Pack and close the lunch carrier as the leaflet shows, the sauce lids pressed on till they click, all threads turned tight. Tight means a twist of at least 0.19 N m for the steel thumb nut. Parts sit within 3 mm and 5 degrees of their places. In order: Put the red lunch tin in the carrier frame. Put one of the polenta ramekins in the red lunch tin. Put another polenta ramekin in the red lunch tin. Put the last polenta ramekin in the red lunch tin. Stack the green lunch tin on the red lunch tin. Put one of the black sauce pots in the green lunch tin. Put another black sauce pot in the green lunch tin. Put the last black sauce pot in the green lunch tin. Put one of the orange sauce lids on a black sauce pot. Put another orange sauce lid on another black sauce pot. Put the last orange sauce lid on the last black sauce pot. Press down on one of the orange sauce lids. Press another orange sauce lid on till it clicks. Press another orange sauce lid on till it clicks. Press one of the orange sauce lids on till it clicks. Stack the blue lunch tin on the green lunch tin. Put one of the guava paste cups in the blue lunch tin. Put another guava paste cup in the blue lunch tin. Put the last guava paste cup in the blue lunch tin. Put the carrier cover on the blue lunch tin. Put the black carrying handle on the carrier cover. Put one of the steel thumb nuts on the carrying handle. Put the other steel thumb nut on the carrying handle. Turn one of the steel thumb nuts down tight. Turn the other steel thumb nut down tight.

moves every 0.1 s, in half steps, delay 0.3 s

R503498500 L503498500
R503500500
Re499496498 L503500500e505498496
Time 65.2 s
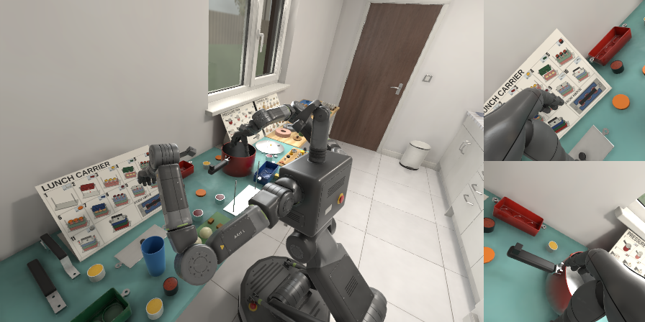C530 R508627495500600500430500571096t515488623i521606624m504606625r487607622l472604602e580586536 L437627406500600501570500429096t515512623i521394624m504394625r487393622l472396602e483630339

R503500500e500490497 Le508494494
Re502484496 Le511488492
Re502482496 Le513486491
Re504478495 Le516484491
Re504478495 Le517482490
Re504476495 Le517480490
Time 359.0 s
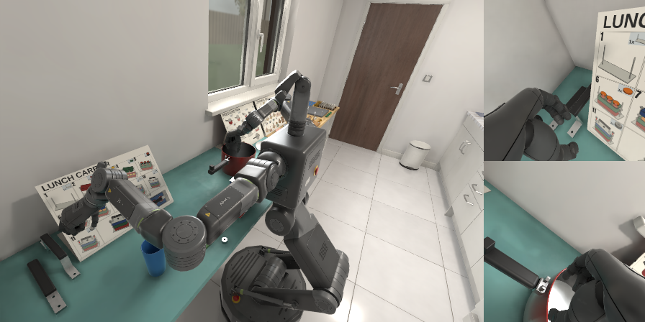C530 R499639519500600500416500554032t515514624i515579626m506543574r490541566l478539559e565582571 L386644372490598516587501550034t515478625i524429625m507429625r490459566l478461559e478604333

L486506498501494502500t500503499i500497500m500497500
L469516488503486500500
L456522480504476502500t500502500i500497500
L450526482505468504500
L449528488505466504500
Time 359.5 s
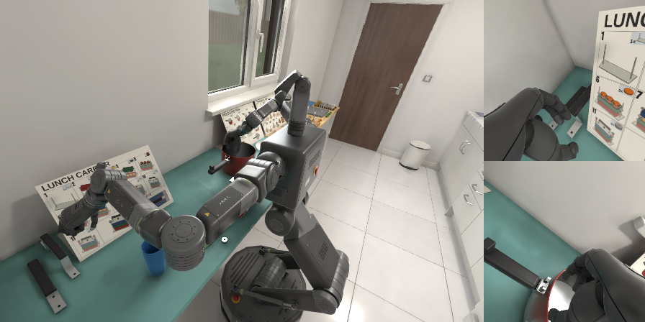C530 R499639519500600500416500554032t515514624i515579626m506543574r490541566l478539559e565582571 L384645372489598516585501553036t515479624i524428625m507427625r490459566l478461559e476595335

L452528488504466505500
L458530486504468505500
L462532486504472505500
L470532490502478503500
L479528495502484503500
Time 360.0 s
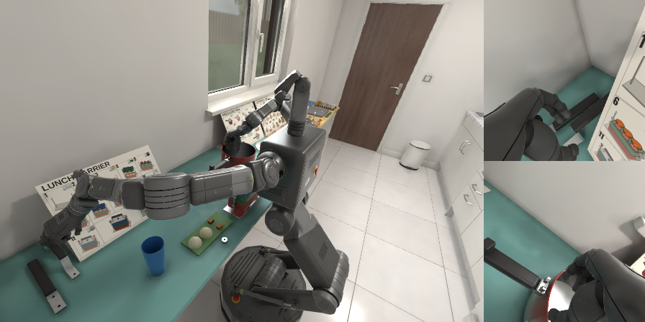C530 R499639519500600500416500554032t515514624i515579626m506543574r490541566l478539559e565582571 L370653367482597516567500575039t514480625i524426625m507426625r490459566l478461559e463579351

L490516497500490503500
R503498500
hold
hold
hold
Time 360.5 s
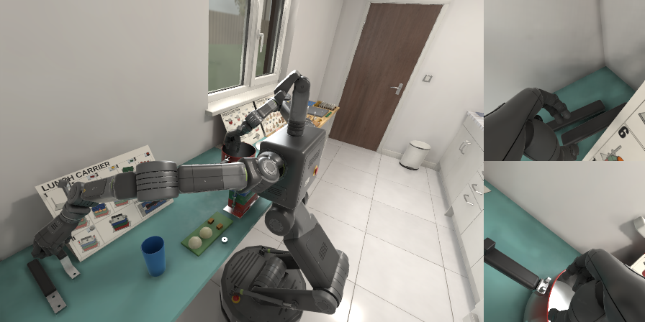C530 R499639519500600500416500554032t515514624i515579626m506543574r490541566l478539559e565582571 L363660366477596515554500584039t514480625i524426625m507426625r490459566l478461559e457581359

hold
hold
hold
L504496499
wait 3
L500508503501498502500t501497500m500501500
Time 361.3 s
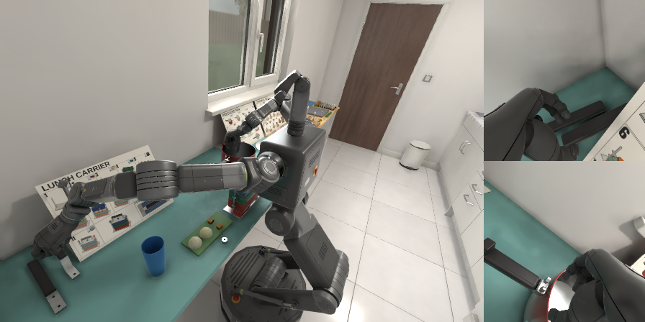C530 R499639519500600500416500554032t515514624i515579626m506543574r490541566l478539559e565582571 L364660365477596514554500584039t514480625i524426625m507426625r490459566l478461559e457580358

L498520504503498500500t501490498i500503499m500504499r500500499l501500499
L500528503t501497499i500501500m500501500r500501500l501500500
L500528500t500501500i500501500m500501500
L501524502i500500501l500500501
L501516502
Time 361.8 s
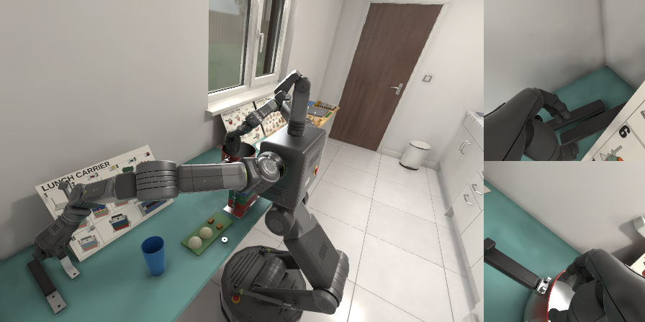C530 R499639519500600500416500554032t515514624i515579626m506543574r490541566l478539559e565582571 L363663366477596515553500585036t515477624i524426625m507427625r490459566l479461559e456581359

L503506500
hold
hold
hold
Lt500497500i500503500m500502500
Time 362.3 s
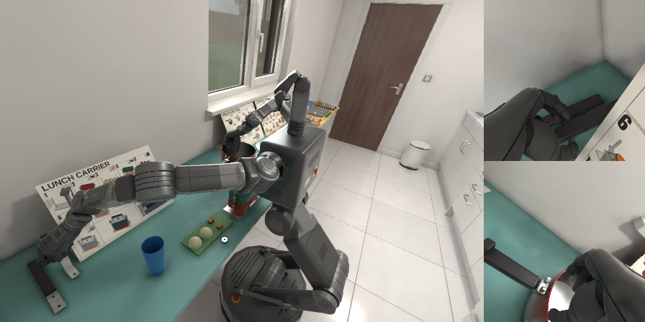C530 R499639519500600500416500554032t515514624i515579626m506543574r490541566l478539559e565582571 L363669366477596515553499584035t515478624i524427625m507428625r490460566l479461560e455584361

Lt500495500i500505500m500504500
Li500505500m500504500
Lt500496500i500506500m500504500
Lt500496500i500506500m500504500
Li500506500m500504500
Lt500496500i500501499m500504500
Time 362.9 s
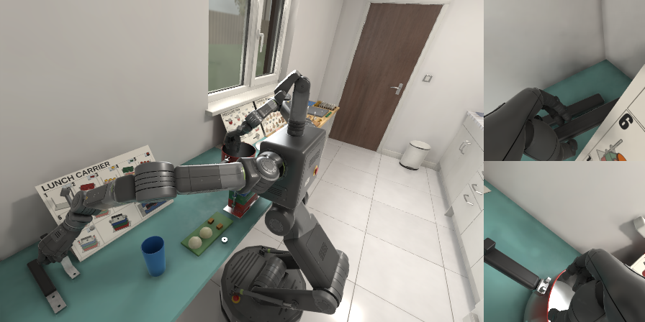C530 R499639519500600500416500554032t515514624i515579626m506543574r490541566l478539559e565582571 L363669366477596515553499585026t515473624i524433626m507432625r490460566l479461560e455584361

Lt500501500i500500499m500504500
Lt500499499i500502499m499500500
Lt501485496i499510498m499506498r500499499l500500499
Lt503469488i498517495m499512494r500500497l501500497
Lt505460481i497521492m499518491
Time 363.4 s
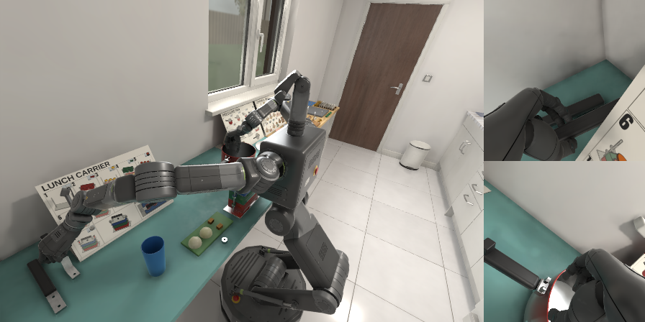C530 R499639519500600500416500554032t515514624i515579626m506543574r490541566l478539559e565582571 L363669366477596515553499585022t515473625i524435625m507436625r490460566l479461560e455584361

Lr500500497
L501490502t505462482i496521492r500500497l501500497
L501484502r500500497
L503478500r500500497
L504474499i496522491r500500497l500500498
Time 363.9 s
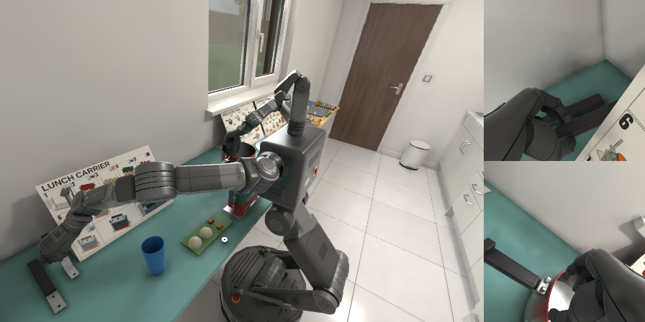C530 R499639519500600500416500554032t515514624i515579626m506543574r490541566l478539559e565582571 L363669366477596515553499585017t515470624i525437625m505437625r490460562l479461556e455584361

L503468500
L504468502
L502472503r500499498l500499498
L503478500
hold
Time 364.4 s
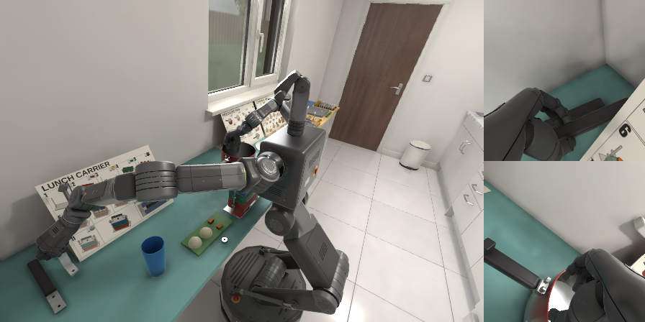C530 R499639519500600500416500554032t515514624i515579626m506543574r490541566l478539559e565582571 L363662366477596515553499585017t515470624i523437626m505437624r490460559l479461553e456581359

L503492500r499499499l500499499
hold
hold
Lr500498499l500499500
L503494500
L506488495
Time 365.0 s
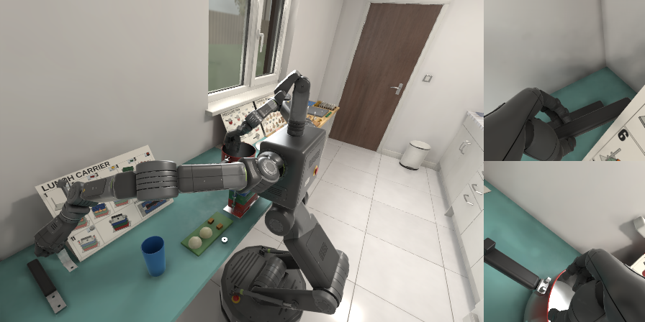C530 R499639519500600500416500554032t515514624i515579626m506543574r490541566l478539559e565582571 L363660366477596515553499585017t515470624i523437626m505437624r490459557l478459551e457581359

L514478489
L524468482
L531458477
L534452472
L541448468
L546448464
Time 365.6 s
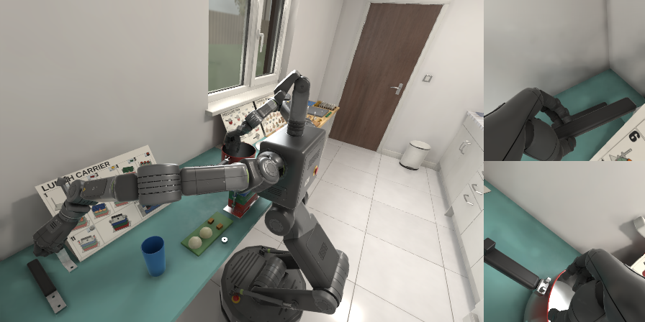C530 R499639519500600500416500554032t515514624i515579626m506543574r490541566l478539559e565582571 L366656363477596515553499585017t515470624i523437626m505437624r490457556l478458551e460580354

L549446462e560580426
L548450464498506501500e557642436
L545458467501512502500e549668462
L542460466501516502500t504463482i497523490m500517492
L551460455500522500500
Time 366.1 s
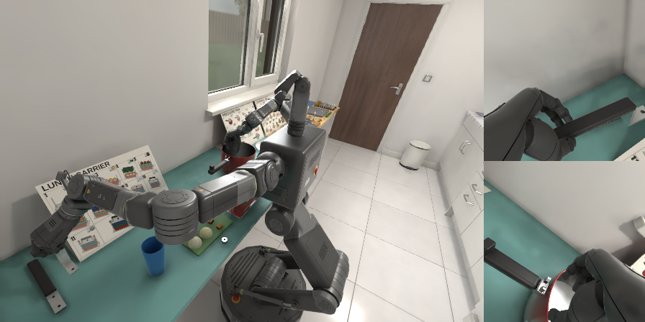C530 R499639519500600500416500554032t515514624i515579626m506543574r490541566l478539559e565582571 L377643353477596515554499584017t515470624i523437626m505437624r490457556l478458551e473587338

L561454448500530503500
L567458443501536502500
L564462445501538502500
L563464454501540502500
L563464464502538503500
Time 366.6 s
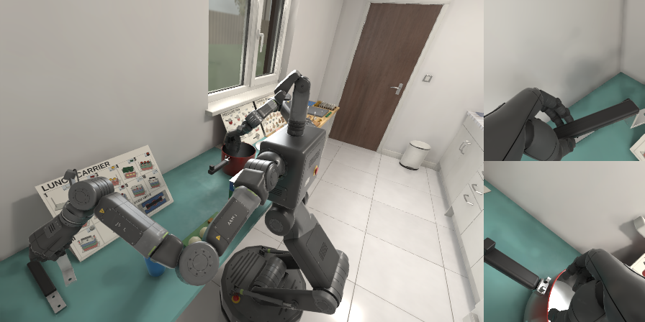C530 R499639519500600500416500554032t515514624i515579626m506543574r490541566l478539559e565582571 L391632343479595521570500571017t513470624i525438625m505437624r490457556l478458551e485622333

L561466482501538502500
L563468498501538502500e516510495
L559470516503538500500
L555474531503540500500t507462482
L547476547503540500500e506500498
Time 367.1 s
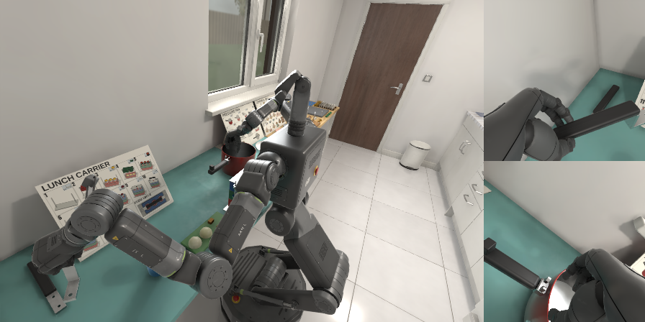C530 R499639518500600500416500554032t515514624i515579626m506543574r490541566l478539559e565582571 L407624333486595529591500542017t513470624i525438625m505437624r490457556l478458551e492632333

L540482558503538500500e516494491
L532486563504538499500e523486483
L528490569504538499500e515486487
L528490571504538499500
L525490574503538498500
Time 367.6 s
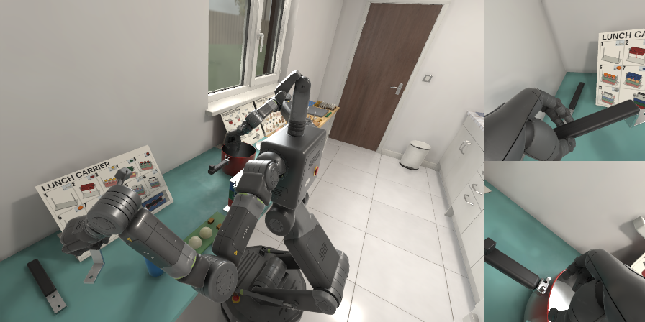C530 R499639519500600500416500554032t515514624i515579626m506543574r490541566l478539559e565582571 L421619344496594534600501508017t514470624i525438625m505437624r490457556l478458551e495633332

L525488578503540498500
L527488580504538499500t507462482i495523490m500516493
L531488582504538499500
L532488588504536499500
L531490586503532498500
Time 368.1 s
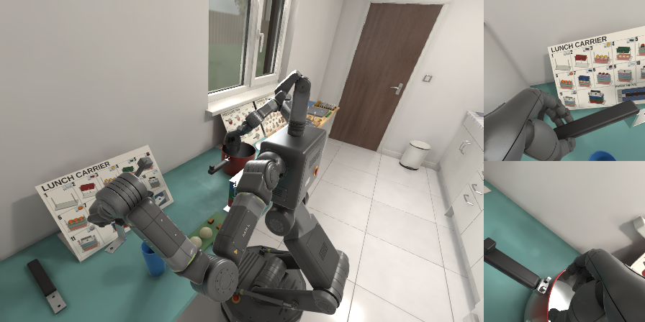C530 R499639519500600500416500554032t515514624i515579626m506543574r490541566l478539559e565582571 L429616365511593535595501470017t514470624i524438625m505437624r490457556l478458551e495631331

L528490579503526498500e490482497
L523490562502516499500
L518492549
L511494529
hold
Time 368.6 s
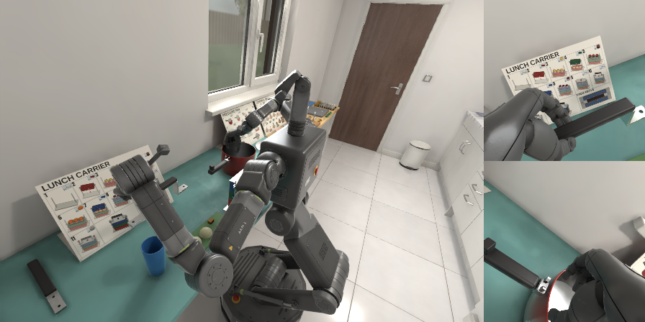C530 R499639519500600500416500554032t515514624i515579626m506543574r490541566l478539559e565582571 L437614384520592533584500446017t515470624i521437625m505437624r490457556l478458551e492628331

hold
hold
hold
hold
L498498504
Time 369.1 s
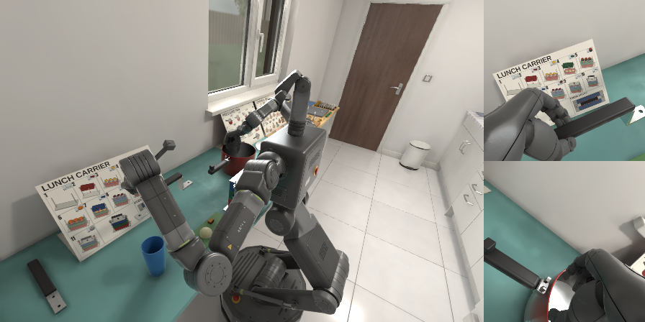C530 R499639518500600500416500554032t515514624i515579626m506543574r490541566l478539559e565582571 L438614389521592533584501446017t515470624i521437625m505437624r490457556l478458551e492627331

hold
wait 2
B500498500
Lt505463483m500515494 B499492500
B497484500
B494474501
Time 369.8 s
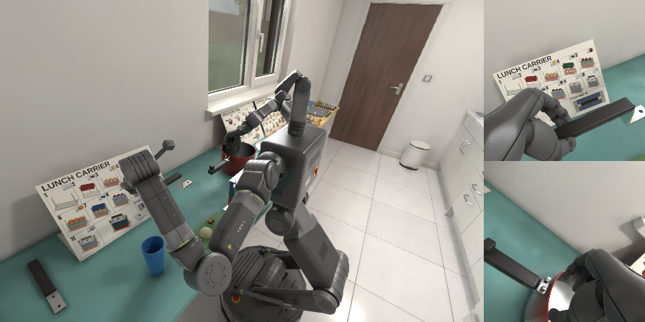C530 R499639519500600500416500554032t515514624i515579626m506543574r490541566l478539559e565582571 L438614389521592533584501446017t515470624i521437625m505437624r490457556l478458551e491627331

B493465501
B492458501
B490451500
B489445501
B489440501
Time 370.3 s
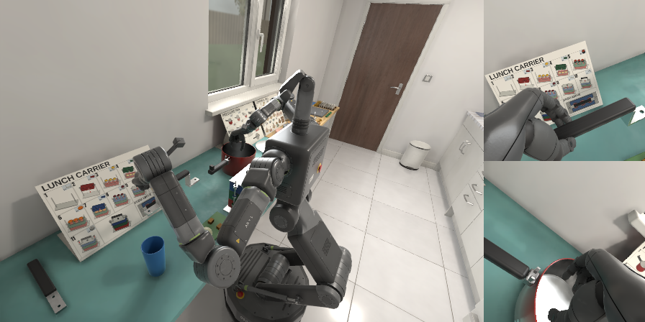C530 R506639526500600500416500554032t515514624i515579626m506543574r490541566l478539559e573582579 L445614396521592533584500446017t514470624i521437625m506437625r490457556l478458551e499627339

B488436501
B487433501
B487432501
B487433501
B487435501
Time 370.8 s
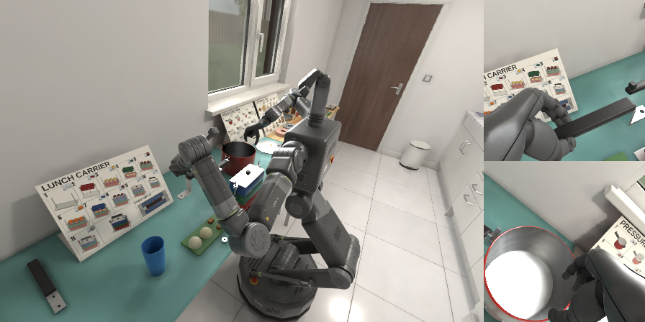C530 R530639551500600500416500554032t515514624i515579626m506543574r490541566l478539559e599582607 L470614421521592533584500446017t514470624i521437625m506437625r490457556l478458551e526627367

L499500498502500499500 B487436501
B489441501
B490445501
B490451501
Lt504463483 B491458501
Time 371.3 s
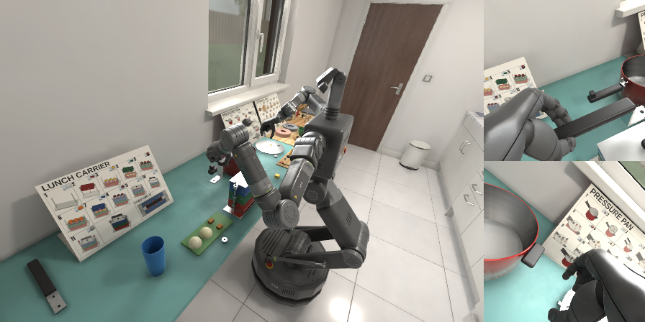C530 R553639575500600500415500553032t515514624i515579626m506543574r490541566l478539559e618582628 L493614445520592533584501447017t514470624i521437625m506437625r490457556l478458551e547627388

B493466501
B495474501
B497484500
B499493500
hold
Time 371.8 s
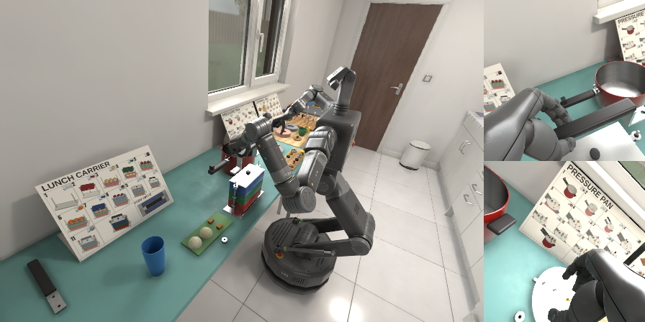C530 R572639595500600500415500553032t515514624i515579626m506543574r490541566l478539559e637582649 L513613465520592533585501447017t513470624i521438625m506437625r490457556l478458551e567627408

hold
hold
hold
hold
L502498499
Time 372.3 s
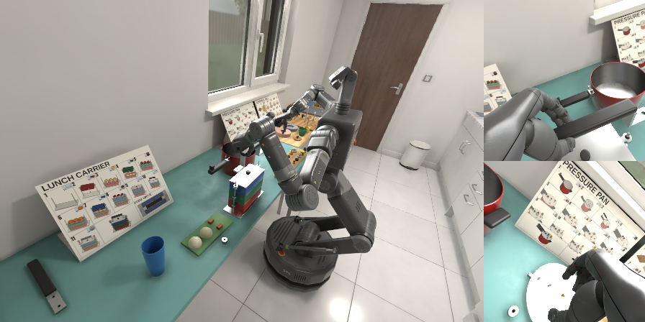C530 R573639597500600500415500553032t515514624i515579626m506543574r490541566l478539559e638582650 L514614466520592534585501447017t513470624i521438625m506437625r490457556l478458551e569627409

L500504490500498500500
L499508481
L498510477499498498500
L499510476497496500500
L501512477497496500500
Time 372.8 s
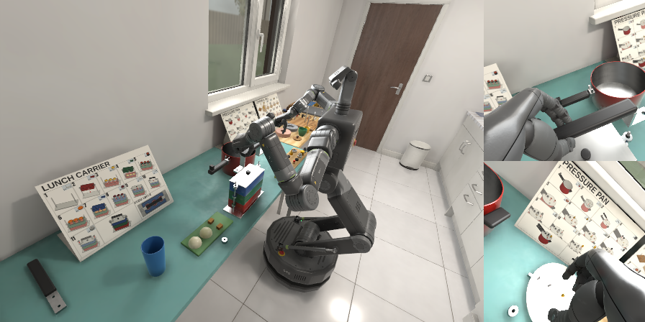C530 R574639597500600500415500553032t515514624i515579626m506543574r490541566l478539559e638582650 L514614465520592534585501447017t513470624i521438625m506437625r490457556l478458551e569628409

L501508482
L499506486
L500504490499498498500
L500502493
hold
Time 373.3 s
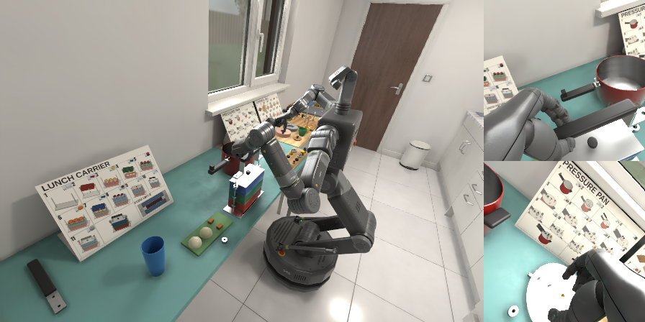C530 R574639597500600500415500553032t515514624i515579626m506543574r490541566l478539559e639582650 L514618459520592533586500449017t513470624i521438625m506437625r490457556l478458551e572632410

hold
hold
L498498501
L496500501
L498502501
L500504503
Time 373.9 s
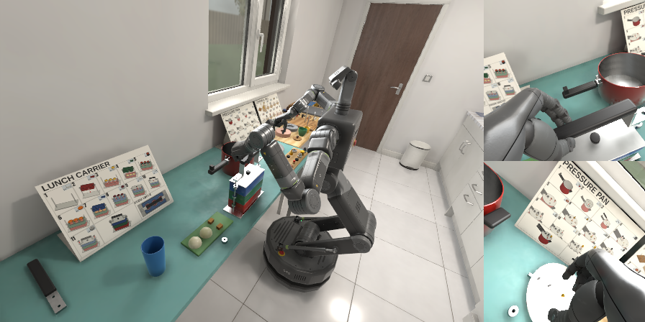C530 R574639597500600500415500553032t515514624i515579626m506543574r490541566l478539559e639582650 L514619457520592533587499450017t513470624i521438625m506437625r490457556l478458551e572632410

L501504502
L501506502
L501508502
L501508502
hold
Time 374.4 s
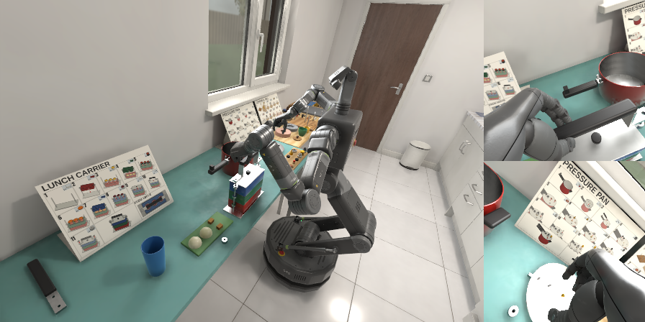C530 R574639597500600500415500553032t515514624i515579626m506543574r490541566l478539559e638582650 L513620457520592533587499450017t513470624i521438625m506437625r490457556l478458551e573633410

hold
hold
L500500503
L500506503
L501510502
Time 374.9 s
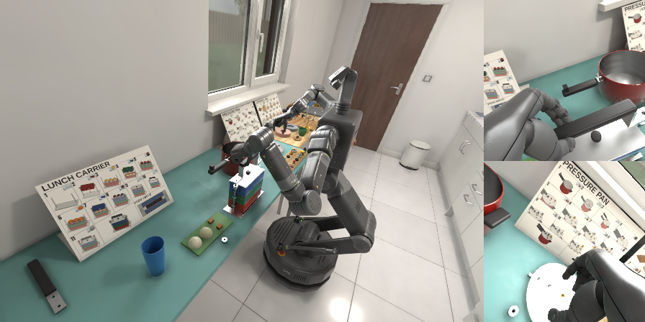C530 R574639597500600500415500553032t515514624i515579626m506543574r490541566l478539559e638582650 L513622457520592533587499450017t513470624i521438625m506437625r490457556l478458551e573634410

L501510502500500503500
L502510503
L504508505498500501500
L502508503497500502500
L502506503
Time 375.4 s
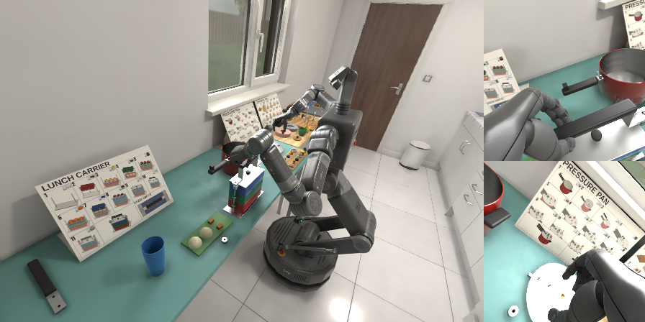C530 R574639597500600500415500553032t515514624i515579626m506543574r490541566l478539559e638582650 L513624457519593532587500450017t513470624i521438625m506437625r490457556l478458551e574635411

L502504503
L500502503
L500500503
hold
hold
